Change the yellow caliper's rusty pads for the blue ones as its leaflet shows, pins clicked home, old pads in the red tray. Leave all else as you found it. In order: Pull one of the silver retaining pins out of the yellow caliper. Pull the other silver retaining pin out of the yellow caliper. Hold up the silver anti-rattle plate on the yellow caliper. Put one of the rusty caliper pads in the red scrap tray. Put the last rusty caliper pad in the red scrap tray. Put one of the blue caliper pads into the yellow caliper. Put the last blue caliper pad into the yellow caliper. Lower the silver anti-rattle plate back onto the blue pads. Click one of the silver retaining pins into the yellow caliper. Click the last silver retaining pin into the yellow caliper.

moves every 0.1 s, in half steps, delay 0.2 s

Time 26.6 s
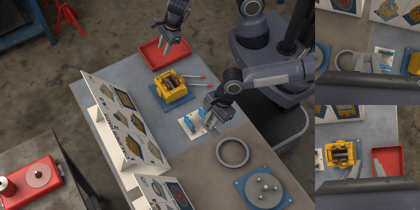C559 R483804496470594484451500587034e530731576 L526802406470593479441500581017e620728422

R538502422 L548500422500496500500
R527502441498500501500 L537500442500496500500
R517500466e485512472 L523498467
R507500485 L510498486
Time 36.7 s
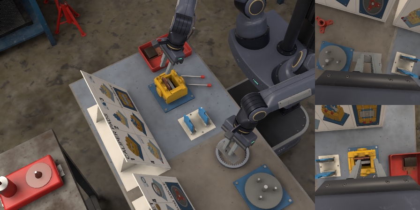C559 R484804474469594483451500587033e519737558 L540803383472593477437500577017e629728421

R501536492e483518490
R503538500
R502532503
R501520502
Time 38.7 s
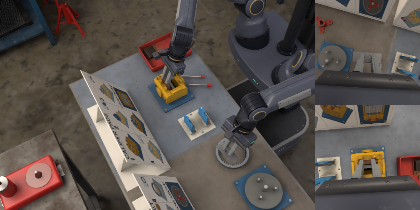C559 R484813468469593483451500587019e516741553 L540803383472593477437500578017e629728421

R503428510
R505450541
R506470574
R507490600
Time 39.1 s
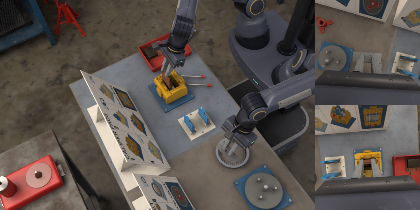C559 R485799468469593483451500587019e519737555 L540803383472593477437500578017e629728421

R510502611498500501500
R510514608498500504500
R510524608497500507500
R507534603497502510500
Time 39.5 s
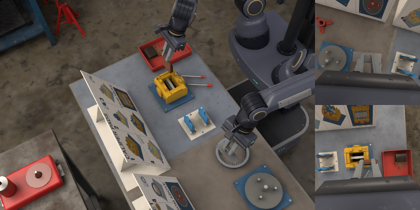C559 R486796486468593482451500587019e528731571 L540803383472593477437500578017e629728421

R507544603494502512500
R508544590494500512500
R507542583494500512500
R504528558497500510500
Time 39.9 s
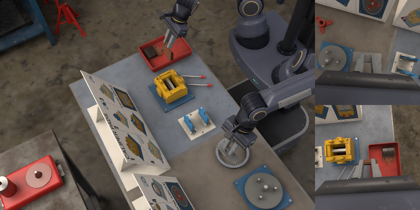C559 R487802505463591480452500588019e546724584 L540803383472593477437500578017e629729421

R503518539497502507500
R501506519
hold
hold
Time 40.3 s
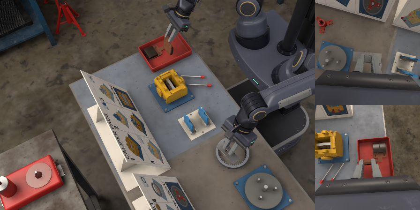C559 R487810520456587476452500588019e558720585 L540803383472593477437500578017e629729421

hold
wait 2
R501508502
R501520502
R504532502
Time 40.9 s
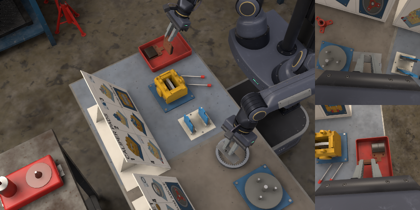C559 R487810521456586476452500588019e559720585 L540803383472593477437500578017e629729421

R506538501
R507538503
R512536506502500496500
R528528515506500491500
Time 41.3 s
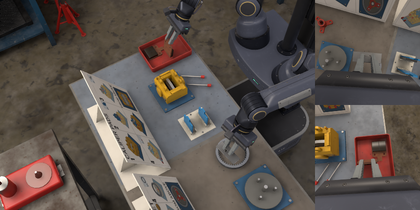C559 R487815521456586476452500588019e554722586 L540803383472593477437500578017e629729421

R542524522507500485500
R551536527509500481500
R547548528512500479500
R538558522511500477500e455524512
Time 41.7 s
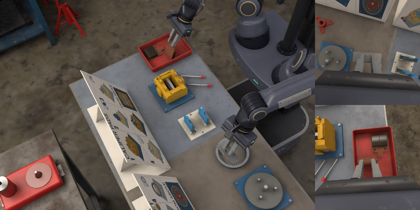C559 R492822523459589478452500588018e553722586 L540802383472593477437500578017e629728421

R530556518509500481500
R523548515507500485500
R516536508506500491500
R508520504
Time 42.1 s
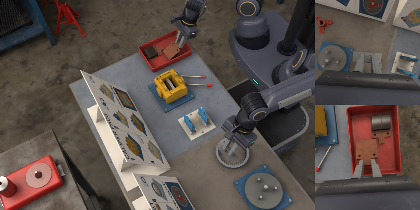C559 R499831527470594484452500588019e548724587 L540803383472593477437500578017e629729421

R505508504502500496500
R504502502
R504502502
R504504502500500497514
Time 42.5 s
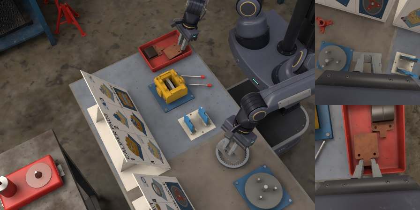C559 R501835528473595486452500588019e544726587 L540803383472593477437500578017e629729421

hold
hold
hold
hold
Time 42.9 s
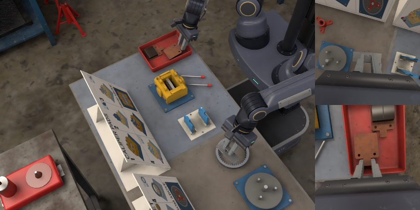C559 R501835528473595486452500588019e544726587 L540803383472593477437500578017e629729421

R501500502
R501496502
R501486502
R501470502
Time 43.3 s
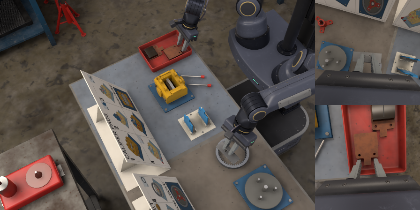C559 R501836528474596486452500588033e543727588 L540803383472593477437500578017e629729421

R500442500
R500418500
R500398493
R501396480
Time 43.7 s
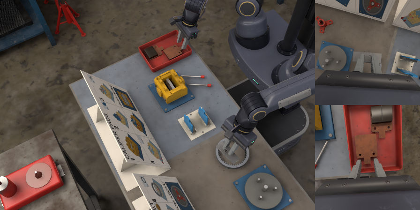C559 R501830528474596486452500588033e549724587 L540803383472593477437500578017e629729421

R497410451
R494434423498500501500
R491464404
R491484394500500503500
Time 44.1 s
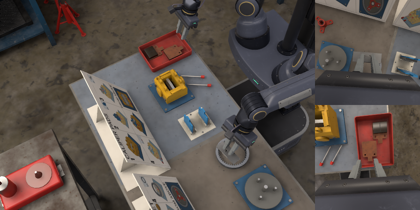C559 R501810523474596486452500588033e563719584 L541803383472593477437500577017e629729421

R489496388
R489498385498500504500
R490500389
R493498390
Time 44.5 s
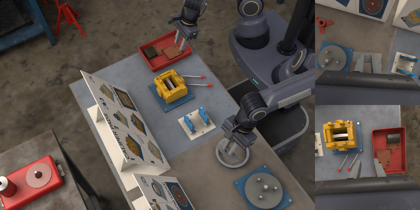C559 R499805505473595486452500588033e539726581 L540803383472593477437501578017e629729421

R492498388497498502500
R491498387
R490500389498500504500e455540399
R493500390
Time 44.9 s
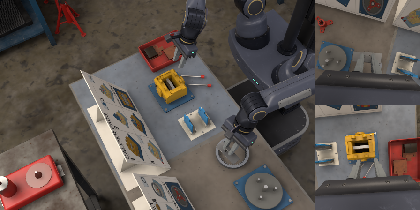C559 R497805479472595485452500587033e523734564 L540803383472593477437501577017e629728421

R500504390498500504500
R510510390
R524520392496500505500
R535526397495500506500
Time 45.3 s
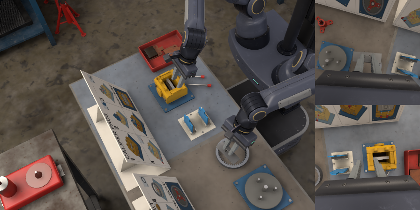C559 R496805456470594484452500588033e517742543 L540803383472593477437500577017e629728421

R540528411
R536524423496498505500
R530520442
R519512464
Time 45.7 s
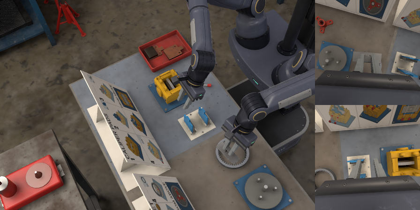C559 R502811435468593483452500588033e519748523 L540803383472593477437500577017e629728421

R508504487498500501500
hold
hold
hold
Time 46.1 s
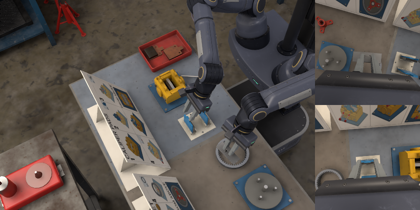C559 R507814425466592482451500587033e522751514 L540803383472593477437500578017e629728421

R500508503
R500518503
R500528503498500501500
R501530502
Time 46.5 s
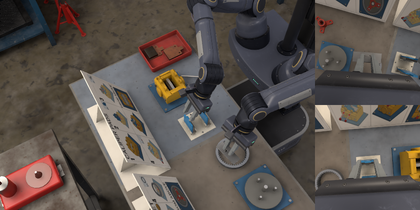C559 R507814425466592481451500587033e522752514 L540803383472593477437500578017e629728421

R502530503
R502522503
R501512504
hold
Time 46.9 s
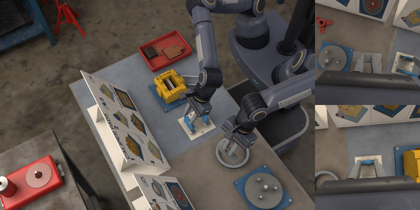C559 R507821425466592481451500587033e521753514 L540803383472593477437500578017e629728421

hold
R501498502500500500466
hold
hold
hold
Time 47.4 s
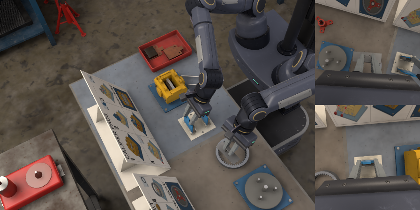C559 R507822426466592481451500587033e521754514 L540803383472593477437500578017e629728421

hold
hold
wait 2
R500486503
R501470502
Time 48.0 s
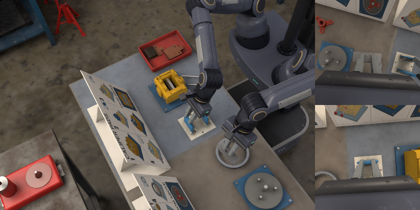C559 R507822426466592481451500587019e521754514 L540803383472593477437500578017e629728421

R501442502
R501418504
R496400512
R490398524
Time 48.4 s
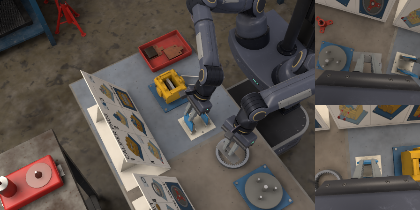C559 R507817425466592481451500587019e522752514 L540803383472593477437500578017e629728421

R475422552
R461450577
R454480594
R452494598
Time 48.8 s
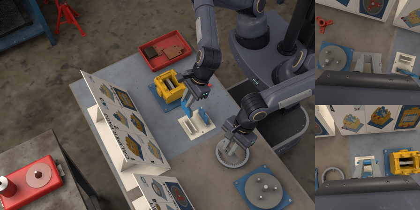C559 R503797432466592481451500587019e524745520 L540803383472593477437500578017e629728421

R452502602e479488591
R453502600
R457502592502500499500
R459500583
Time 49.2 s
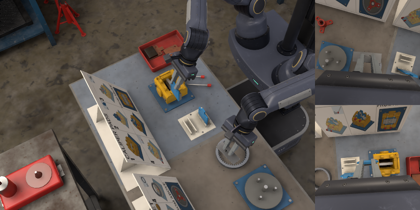C559 R493797452466592481451500587019e519740539 L540803383472593477437500578017e629728421

R471500560
R483500539
R494500519
hold
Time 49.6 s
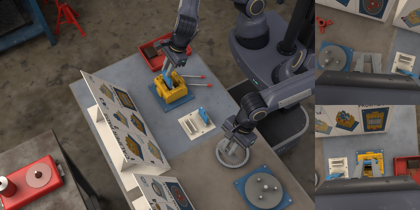C559 R485797465466592481451500587019e519738554 L540803383472593477437500578017e629729421

R501496502
hold
R501498502
R501506502
R501516502
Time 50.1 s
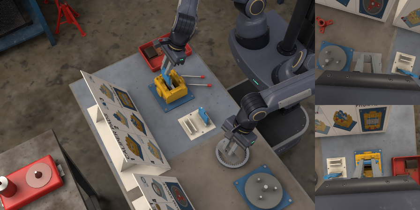C559 R484797468466592481451500587019e519738556 L540803383472593477437500578017e629729421

R501526502
R504530502
R504530502
R501530502
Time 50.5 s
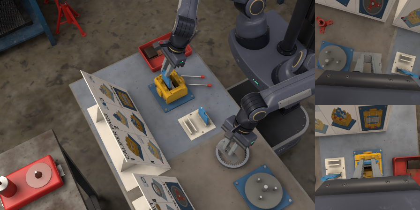C559 R484802468466592481451500587019e518739556 L540803383472593477437500578017e629729421

R501530502
R501530502
R502528503
R502528503
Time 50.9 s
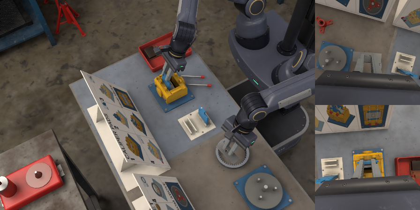C559 R484808468466592481451500587019e517740555 L540803383472593477437500578017e629729421

R501524502
R501520502
R501510502
hold
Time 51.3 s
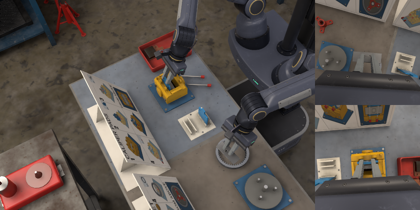C559 R485814468466592481451500587019e515742554 L540803383472593477437500578017e629729421

hold
R501498502498500501515
hold
hold
hold
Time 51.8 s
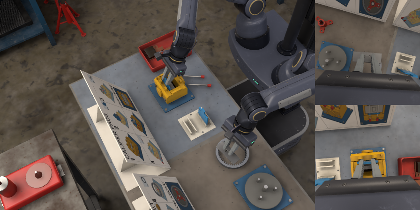C559 R485816468466592481451500587019e515742554 L540803383472593477437500578017e629729421

hold
hold
hold
hold
R501498502
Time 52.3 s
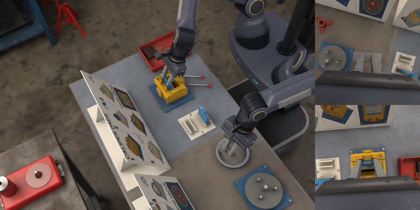C559 R484815468466592481451500587034e515742554 L540803383472593477437500578017e629729421

R501488502
R503472500
R514452492502500496500
R531444481506500491500
R557460459510500483500
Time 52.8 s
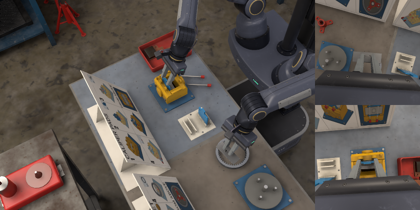C559 R485813467466592481451500587034e516741555 L540803383472593477437500578017e629729421

R578484440513500476500
R586504431514500475500
R585512430514500475500
R584520425511500477500
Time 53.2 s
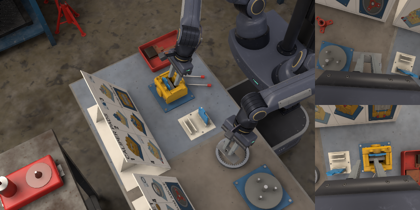C559 R495805460476596487451500587034e517742545 L540803383472593477437500577017e629729421

R577526426511500480500
R571528430508500484500
R564526438507500485500
R546518455505500489500
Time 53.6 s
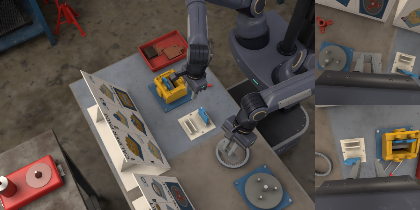C559 R512809445492600496451500587034e518748526 L540803383472593477437500577017e629729421

R529510475503500493500
R513504491
R506500498
hold
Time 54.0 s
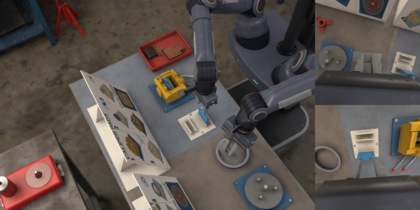C559 R522813435499600500451499587034e522754513 L540803383472593477437500578017e629729421

hold
R500508503
R498518501
R497528502
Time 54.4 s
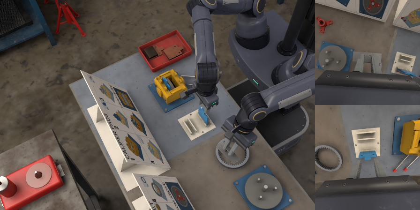C559 R522814434500600500451500587034e522754513 L540803383472593477437500578017e629729421

R500530503
R501528504
R502522503
R501512502
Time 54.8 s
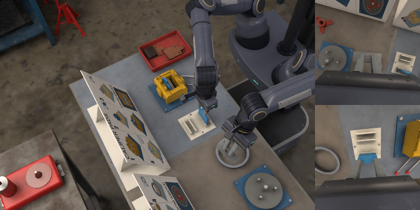C559 R522820434500600500451500587034e521756512 L540803383472593477437500578017e629729421

hold
R500500503
R500498503500500500466
hold
hold
